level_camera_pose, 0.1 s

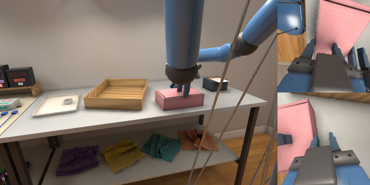R 207 317 958, -56 82 -13, -23 0 97, 36. L 224 298 817, -1 100 6, -22 -6 97, 60. Base. Camera 1121, -1 34 94, 100 3 0
R552579490444582487477500597036 L556574454499600506478494597060 B500500500

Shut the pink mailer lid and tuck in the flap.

R552580490444582487478500597036 L556576454499600505478495597060
